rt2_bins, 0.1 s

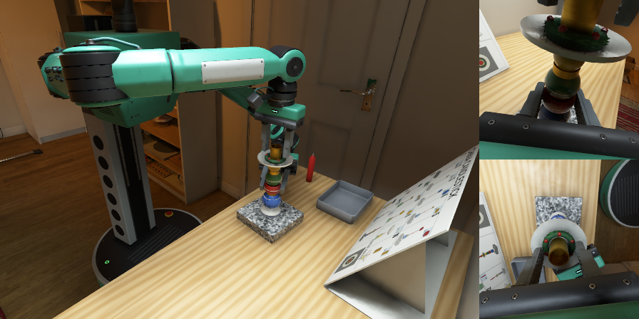R 672 -99 232, -1 0 -100, -100 9 1, 50. L 673 -100 118, 25 -92 -30, -97 -26 0, 45. Base. Camera 911 -691 541, -44 76 -48, 86 51 2

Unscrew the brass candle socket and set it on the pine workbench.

0 128 128 128 128 128 87 140 128 128 128 128 128 128 174 128 128 128
